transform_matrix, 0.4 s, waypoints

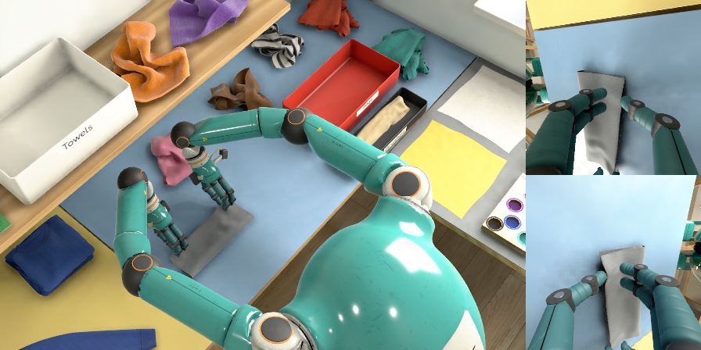R 538 -62 36, -48 0 -88, -88 0 48, 18, tips 0 -18 145, 12 17 146, -12 17 147. L 540 121 34, -47 0 -89, 89 0 -47, 18, tips 0 18 146, 12 -17 147, -12 -17 146. Base. Camera -251 590 1614, 40 -41 -82, -75 -65 -4
right matrix: -0.003 -0.877 -0.481 0.538 -1.000 0.002 0.003 -0.062 -0.002 0.481 -0.877 0.036; gripper: 0.018; thumb: 0.000 -0.018 0.145; index: 0.012 0.017 0.146; middle: -0.012 0.017 0.147
left matrix: -0.002 0.885 -0.465 0.540 1.000 0.001 -0.002 0.121 -0.001 -0.465 -0.885 0.034; gripper: 0.018; thumb: 0.000 0.018 0.146; index: 0.012 -0.017 0.147; middle: -0.012 -0.017 0.146
base: 0.000 0.000 0.000

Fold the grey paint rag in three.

right matrix: -0.001 -0.947 -0.321 0.548 -1.000 -0.002 0.009 -0.059 -0.009 0.321 -0.947 0.047; gripper: 0.026; thumb: 0.000 -0.022 0.145; index: 0.012 0.021 0.146; middle: -0.012 0.021 0.147
left matrix: -0.002 0.952 -0.307 0.551 1.000 -0.001 -0.008 0.119 -0.007 -0.307 -0.952 0.047; gripper: 0.026; thumb: 0.000 0.022 0.146; index: 0.012 -0.021 0.147; middle: -0.012 -0.021 0.146
